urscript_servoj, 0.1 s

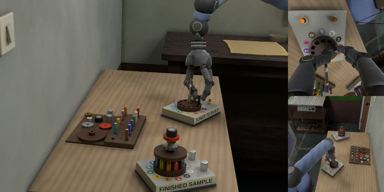R joints 113 52 -112 125 -63 15 28, 615 -187 98, -4 29 -96, -72 65 23, 15, tips 0 -12 176, 15 12 178, -15 39 178. Torso joints 565. Base. Camera 789 1602 718, 2 -94 -33, -100 -3 4
servoj([1.9635, 0.9153, -1.9575, 2.1887, -1.1010, 0.2700, 0.4893])
rq_move(230)
set_thumb([0.000, -0.012, 0.176])
set_index([0.015, 0.012, 0.178])
set_middle([-0.015, 0.039, 0.178])
set_torso([0.565])
set_base([0.000, 0.000, 0.0000])

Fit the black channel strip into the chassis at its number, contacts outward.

servoj([1.9629, 0.9159, -1.9576, 2.1894, -1.1002, 0.2679, 0.4891])
rq_move(236)
set_thumb([0.000, -0.012, 0.177])
set_index([0.015, 0.010, 0.177])
